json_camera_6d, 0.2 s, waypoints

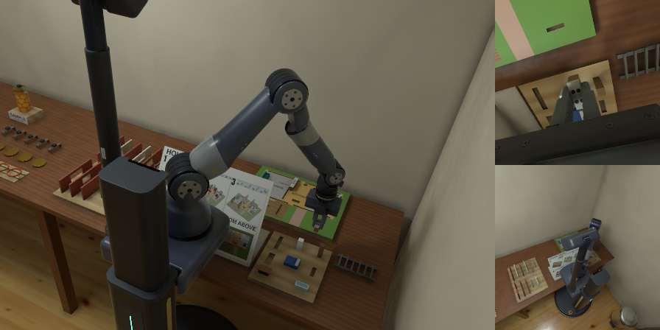R 243 202 1412, -8 82 57, 91 30 -29, 15. Base. Camera 1062, 8 -81 -57
{"arm": {"position": [0.243, 0.202, 1.412], "rotation": [0.408, -0.493, 0.768, 0.909, 0.296, -0.293], "gripper": 0.015}, "base": [0.000, 0.000, 0.000]}

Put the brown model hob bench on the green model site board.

{"arm": {"position": [0.253, 0.145, 1.494], "rotation": [0.395, -0.504, 0.768, 0.915, 0.286, -0.283], "gripper": 0.000}, "base": [0.001, 0.001, 0.000]}
